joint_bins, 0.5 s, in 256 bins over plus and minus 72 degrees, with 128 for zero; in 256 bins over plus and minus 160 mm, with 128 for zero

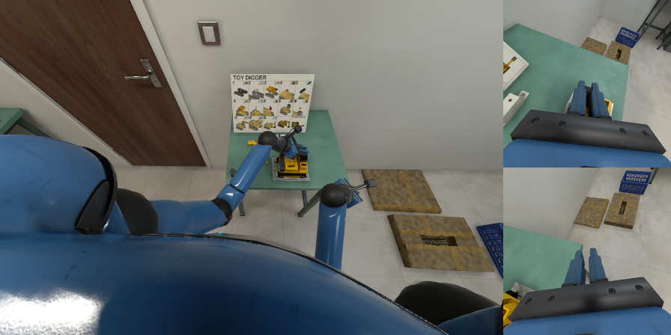R joints -10 -12 132 -41 -90 -132, 439 -301 138, 49 -58 -65, -76 -64 0, 13. L joints -19 16 94 37 -68 137, 590 -93 128, 40 -72 -56, -88 -48 0, 12. Torso joints 632. Base. Camera 94 18 761, 48 13 -87, 27 -96 0

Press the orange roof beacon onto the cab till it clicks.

128 128 128 128 128 128 36 128 128 128 128 128 128 67 128 128 128 128
